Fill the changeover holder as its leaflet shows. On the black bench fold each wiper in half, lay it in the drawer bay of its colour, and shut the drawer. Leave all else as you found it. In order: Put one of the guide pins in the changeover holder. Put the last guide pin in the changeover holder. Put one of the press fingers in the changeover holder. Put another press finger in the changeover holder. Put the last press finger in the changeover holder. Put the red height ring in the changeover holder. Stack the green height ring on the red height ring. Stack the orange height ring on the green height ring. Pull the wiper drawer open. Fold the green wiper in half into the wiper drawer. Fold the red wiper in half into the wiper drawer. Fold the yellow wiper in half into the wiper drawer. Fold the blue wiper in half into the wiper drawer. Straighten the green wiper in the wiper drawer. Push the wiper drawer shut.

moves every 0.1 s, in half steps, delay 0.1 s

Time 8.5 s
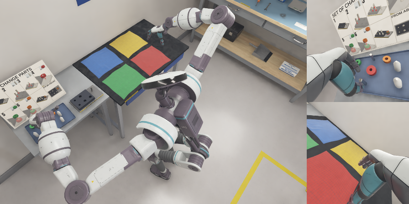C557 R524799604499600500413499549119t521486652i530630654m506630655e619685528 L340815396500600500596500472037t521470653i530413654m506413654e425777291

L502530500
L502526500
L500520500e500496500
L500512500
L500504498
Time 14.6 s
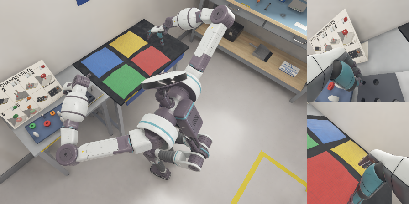C557 R523799604499600500413499549119t521486652i530630654m506630655e619684528 L374811457495600496596504472000t521455653i530441653m505431655e402780338

hold
L500500500
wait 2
L500502500
L498504500498500498500
L498506502496500498500
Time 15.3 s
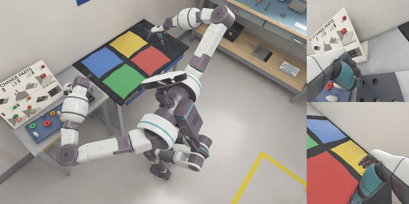C557 R524799604499600500413499549119t521486652i530630654m506630655e619684528 L374812457495600497596504472000t521455653i530441653m505431655e403781338

L498506502496500498500
L498506502
L498508500
L500510500
L500510500
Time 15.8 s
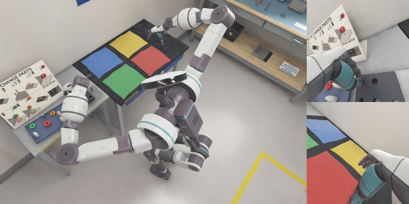C557 R524799604499600500413499549119t521486652i530630654m506630655e619684528 L374814457496600494596502472000t521455653i530441653m505431655e402781339

L500508500
L500510500
L502510500
L502510500
L500508500
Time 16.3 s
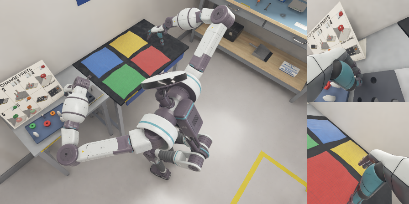C557 R524799604499600500413499549119t521486652i530630654m506630655e619684528 L374817457496600494596502471000t521455653i530441653m505431655e403783339

L500508500
L500508500
L500510500
L500510500
L500510500
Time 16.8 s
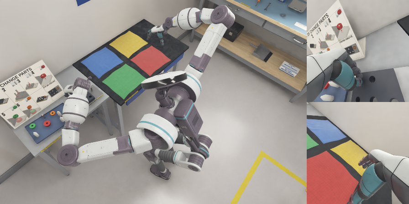C557 R524799604499600500413499549119t521486652i530630654m506630655e619684528 L374819457496600494596502471000t521455653i530441653m505431655e403784339

hold
Lt500489497m501509496
Lt500487496i500506498
Lt500486495i499507497m501510495
L500500500t500485495
Li499508497
hold
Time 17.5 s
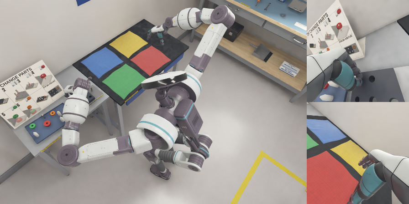C557 R524799604499600500413499549119t521486652i530630654m506630655e619684528 L374820457496600494596502471000t521455653i529441653m505431655e403784339

hold
Lt500486496i500507497
Lt500494498i500503499m501504498
Lt500500499i500499500m500499500
Lt500501500i500498500
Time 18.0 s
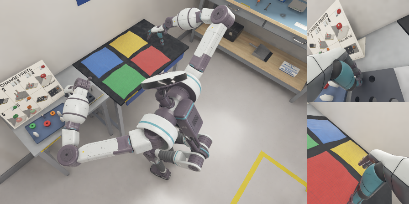C557 R524799604499600500413499549119t521486652i530630654m506630655e619684528 L374820457496600495596502471000t521455653i530442653m505431655e403784339

Lt500501500i500497500
Lt500501500m500500499
Lt500501500i500497501m500498500
Lt500505500i500492501m500494500
Lt501509500i500478502m501490499
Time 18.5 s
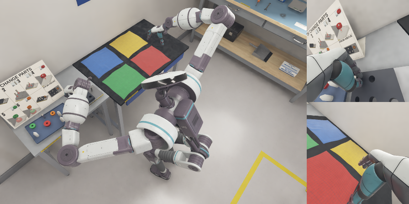C557 R524799604499600500413499549119t521486652i530630654m506630655e619684528 L374820457496600494596502471004t520458653i530439654m505428655e403784339

Lt501511500i499478501m501489499
Lt501512500i500482500m501490500
Lm500493500
Li501496500
Lt500501500i500498500
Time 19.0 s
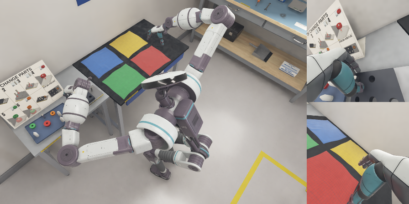C557 R524799604499600500413499549119t521486652i530630654m506630655e619684528 L374820457496600494596502471037t521472653i530415654m506414654e403784339

Lt500499500
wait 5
L500492500
L500482500
L500466500
L498454500
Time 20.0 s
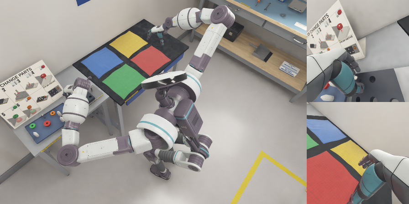C557 R524799604499600500413499549119t521486652i530630654m506630655e619684528 L374818457496600495596502471038t521471653i530413654m505413654e403784339

L494446496
L488448491e498472500
L475458481e501474488
L461472470e503484478
L450490462502498498500e508496466
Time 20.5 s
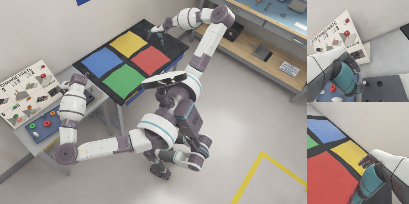C557 R524799604499600500413499549119t521486652i530630654m506630655e619684528 L371806456496600495596502472038t521471653i530413654m505413654e402778338

L442496457e510498464
L440500455502500498500e512498462
L440500455e512500462
L440498455502500500500e512502464
L442502455502500500500e509500470
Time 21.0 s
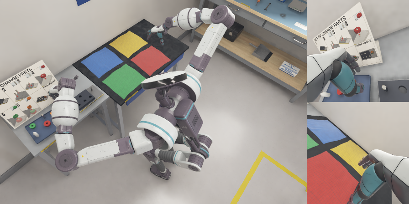C557 R524799604499600500413499549119t521486652i530630654m506630655e619684528 L357804445498600496596501472038t521471653i530413654m505413654e405777329

L442502457504500498500e509498472
L440500455
L440498455
L442500455502498500500
L442500457
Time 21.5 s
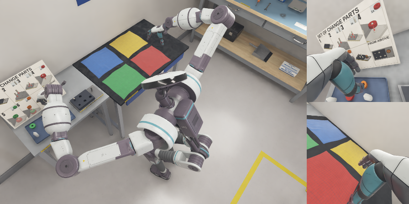C557 R524799604499600500413499549119t521486652i530630654m506630655e619685528 L341804434499600497596500472038t521471653i530413654m505413654e407777323

L444504457502500500500
L450512464502500500500e507498484
L459524470502500500500
L475542481
L488558489
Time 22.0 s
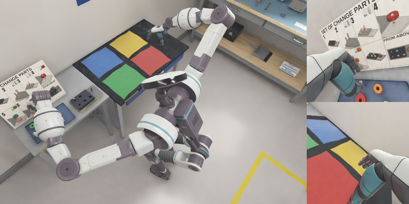C557 R524799604499600500413499549119t521486652i530630654m506630655e619684528 L328807424500600499596499472038t521471653i530413654m505413654e408778319

L496560498
L498552500
L500542500
L502528500
L502514500
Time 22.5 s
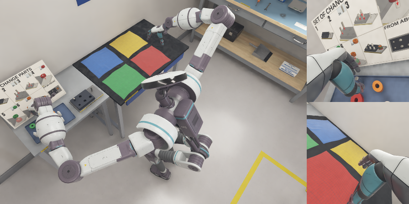C557 R524799604499600500413499549119t521486652i530630654m506630655e619684528 L326820422500600499596500472038t521471653i530413654m505413654e410783317

L500504500
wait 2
Lt500499500i500501500m500501500
Lt500496500i500504500m500504500
hold
Lt500496500i500504500m500504500
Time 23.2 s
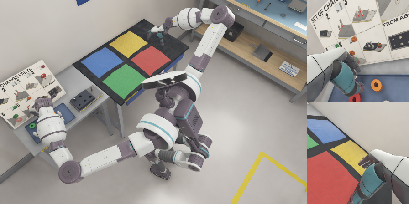C557 R524799604499600500413499549119t521486652i530630654m506630655e619684528 L326822422500600499596500472034t522469653i530415654m505415654e410784317

Lt500497500i500504500m500504500
Lt500497500i500504500m500504500
Lt500497500i500504500m500504500
Lt500497500i500504500m500504500
Lt500497500i500504500m500504500
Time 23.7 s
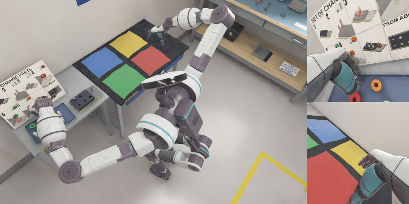C557 R524799604499600500413499549119t521486652i530630654m506630655e619684528 L326822422500600499596500472024t522465653i530421654m506421654e410784317

Lt500497500i500504500m500504500
Lt500497500i500505500m500504500
Lt500496500i500505500m500504500
Li500505500m500504500
Lt499496500i500505500m500504500
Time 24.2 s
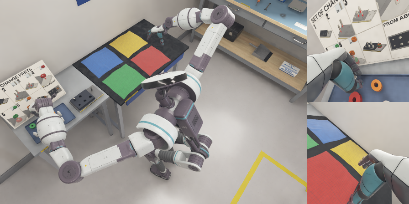C557 R524799604499600500413499549119t521486652i530630654m506630655e619684528 L326822422500600499596500472012t522460653i529428655m506427654e410784317

Lt499496500i500505500m500504500
Li500505500m500504500
Lt500501500i500501500m501500500
Lt501494498i500503498m500502499
Lt501487496i500507497m500503498
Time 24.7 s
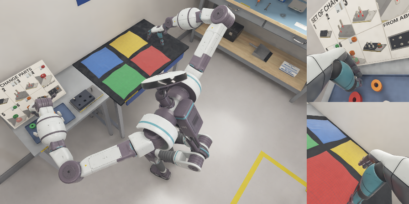C557 R524799604499600500413499549119t521486652i530630654m506630655e619684528 L326822422500600499596500472006t521458653i529434655m506430655e410784317

Lt502483495i500509496m500505498
Lt500491497i500504498m501504498
Li500503499m501507497
hold
hold
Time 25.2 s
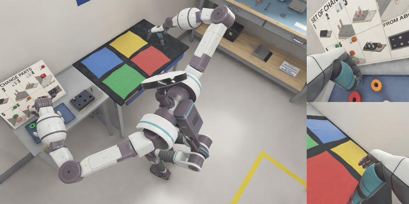C557 R524799604499600500413499549119t521486652i530630654m506630655e619684528 L326822422500600499596500472000t522453652i530438652m506429655e410784317

hold
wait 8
Lt499492498i500501500m501508496
hold
hold
hold
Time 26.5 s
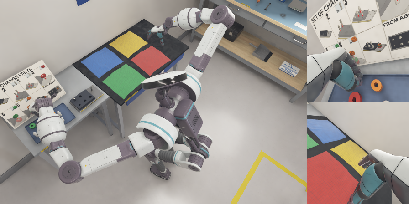C557 R524799604499600500413499549119t521486652i530630654m506630655e619684528 L326822422500600499596500472000t522454652i530438653m506430655e410784317

hold
L500490500
L500480500e498486500
L500464500e496480502
L500450500e496480504
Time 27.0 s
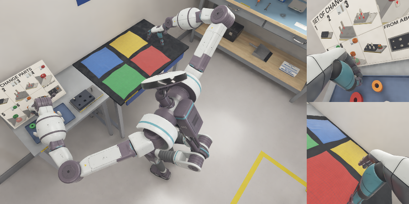C557 R523799604499600500413499549119t521486652i530630654m506630655e619684528 L326819422500600499596500472000t522454652i530438653m506430655e410783317

L502440500e496476504
L506436502e496478506
L518446507e496482506
L529458515
L545476522498500500500t499490497m500509495
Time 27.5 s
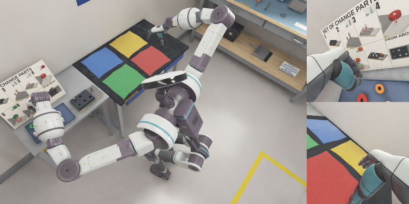C557 R524799604499600500413499549119t521486652i530630654m506630655e619684528 L329805423500600500596500472000t522454652i530438653m506430655e409778318

L557488527498500502500t499489496i499502499m500510495
L565498529t499487496i499503499m501511495
L565500529m501510495
L567498531498500500500i500504498m501511495e498498504
L567500531e496496510
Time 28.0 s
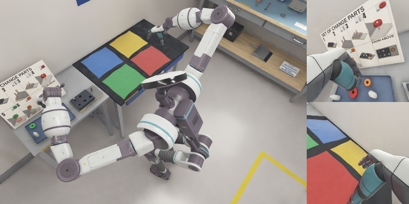C557 R524799604499600500413499549119t521486652i530630654m506630655e619684528 L344803430498600499596501473000t522453652i529438653m506430654e409777318

L567500531498500502500e496496510
L567500531498500502500
L567498529
L567500529498500500500
L567500531
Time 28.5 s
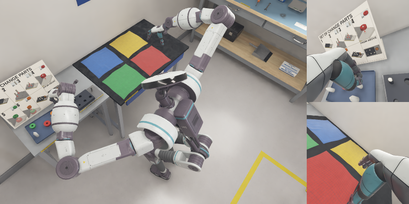C557 R524799604499600500413499549119t521486652i530630654m506630655e619684528 L361803438496600497596503473000t522453652i530439652m505430654e408777321

L567500531498500500500e491496526
L567498531496500500500e489494530
L565500531e489496532
L561510529498500500500t498487495i500503499m502512494
L551516522
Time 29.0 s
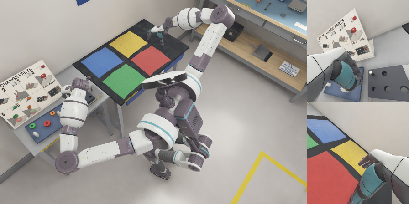C557 R524799604499600500413499549119t521486652i530630654m506630655e619684528 L379803446495600496596503473000t522453652i530439652m505430654e405777328

L533530513498500500500t498489496i500501500
L514538507t497492498i500499501m500510496
L502536502i500498501
L500528500t498491497i500499500m500511495
L500516500t498489496i500501499
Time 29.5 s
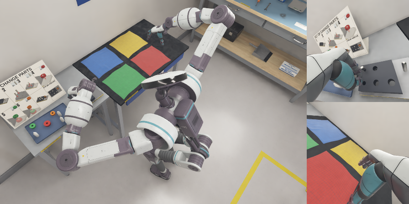C557 R524799604499600500413499549119t521486652i530630654m506630655e619684528 L385811448495600495596503473000t522453653i530438653m505430655e404781331

Lt498487495i499504499m502512494
Lt498487495
hold
Lt498486495
L500502498502500500500
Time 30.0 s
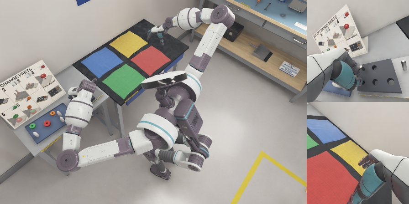C557 R524799604499600500413499549119t521486652i530630654m506630655e619684528 L385812448495600495596503473000t522454652i529439653m506430655e405782331

L502504498504500502500
L502506496506500502500
L500508496506500502500
L500510498
L500510500e500498496
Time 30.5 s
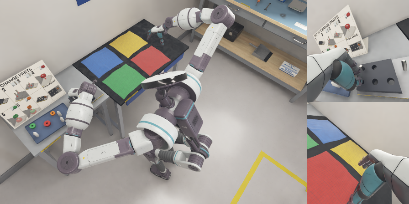C557 R524799604499600500413499549119t521486652i530630654m506630655e619684528 L385814448493600499596506473000t522454652i529439653m506430655e406783328

L500510502
L500508500
L500508500t498491497i500499500m500510495
L500510500
L500510500m500511495
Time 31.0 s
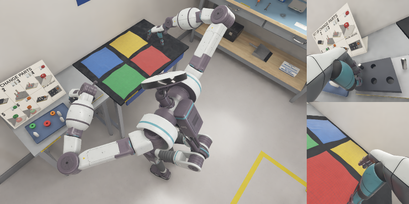C557 R524799604499600500413499549119t521486652i530630654m506630655e619684528 L385816448493600499596506473000t522454652i529439653m506430655e406783328

L500510500
L500510500
L500510500
L500508500
L500510500
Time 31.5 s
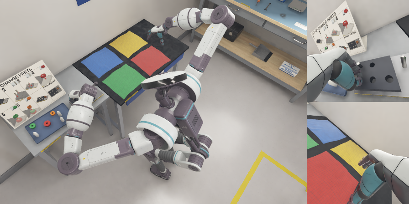C557 R524799604499600500413499549119t521486652i530630654m506630655e619684528 L385819448493600499596506473000t522454652i529438653m505430655e406785327

L500510500
L500510500
hold
Lt497490497i500501500
Lt497489496i500502499m501511494
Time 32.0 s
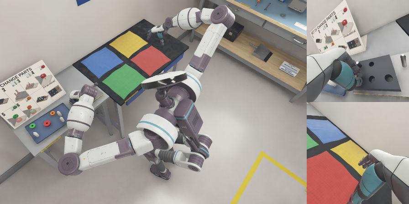C557 R524799604499600500413499549119t521486652i530630654m506630655e619684528 L385820448493600499596506473000t522454652i529438653m505430655e406786327

Lt498487496i500503499m501512494
L500500500t498486495i500504498
Li500503499m502512494
hold
Li499507497
Lt498489496i499506497m501510495
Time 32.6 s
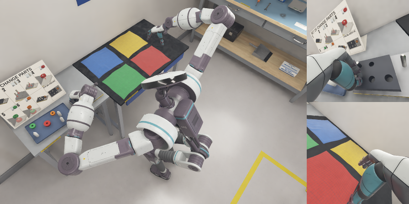C557 R524799604499600500413499549119t521486652i530630654m506630655e619684528 L385820448493600499596506473000t522453652i530439653m505430654e406786327

Lt499495498i500502499m500504498
Lt500499500i501498501m499500500
Lt500501500i501497501m500499500
Lt500502500i500497501
Li500497500m501499499
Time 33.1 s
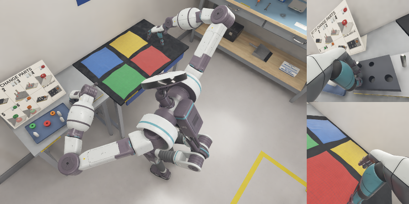C557 R524799604499600500413499549119t521486652i530630654m506630655e619684528 L385820448493600499596506473000t522455653i530439653m504429655e406786327

Lt500502500i500496500m500498500
Lt500506500i500490500m500494499
Lt500507501i500484501m501492500
Li500487501m501495500
Lt500502500i500493501
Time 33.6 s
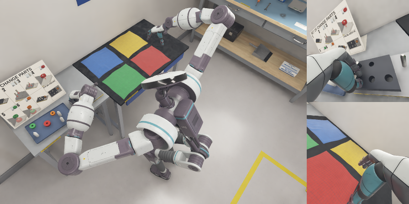C557 R524799604499600500413499549119t521486652i530630654m506630655e619684528 L385820448493600499596506473014t521460653i530429653m505423654e406786327

Lm500501500
hold
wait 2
L500494500t500504500i500496500m500496500
L500484500t500508500i500493500m500493500
L500468500t500508500i500492500m500492500
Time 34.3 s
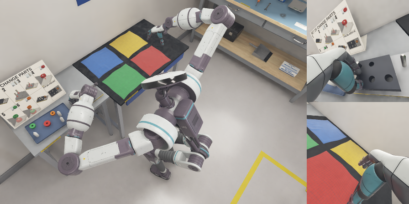C557 R524799604499600500413499549119t521486652i530630654m506630655e619684528 L385820448493600499596506473021t521463653i530421654m506421654e406786327

L500456500
L496446498
L492446494e496472500
L479456487500500498500
L467468481
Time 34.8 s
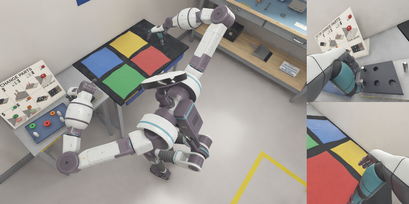C557 R524799604499600500413499549119t521486652i530630654m506630655e619685528 L384809447493600499596506473037t521470653i530413654m506413654e405781328

L453484472500500496500
L445494468500500496500
L440500463
L440500463502500498500e513494467
L442500463502500498500e513492469
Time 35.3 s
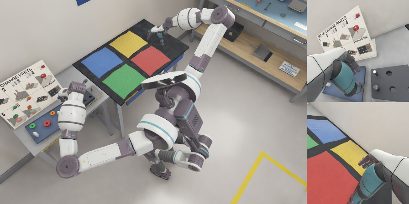C557 R524799604499600500413499549119t521486652i530630654m506630655e619685528 L372805440496600499596503473037t521470653i530413654m506413654e407779322

L442500463502500496500e511494474
L441502465
L445506468500500498500
L455518474500500498500
L469532481
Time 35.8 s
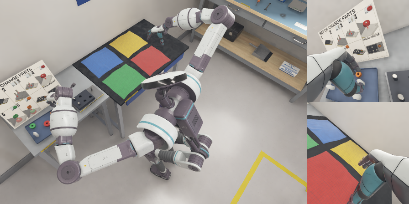C557 R524799604499600500413499549119t521486652i530630654m506630655e619685528 L357805431500600500596500472037t521470653i530413654m506413654e410778315

L482548489
L492556494
L496558498e506516492
L498552500e506512492
L500540500
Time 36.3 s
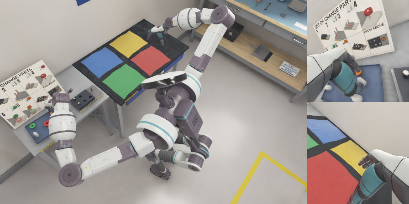C557 R524799604499600500413499549119t521486652i530630654m506630655e619685528 L352817428500600499596500472037t521470653i530413654m506413654e412782313

L502528500
hold
L500504500
hold
hold
L500498500t500499500m500501500
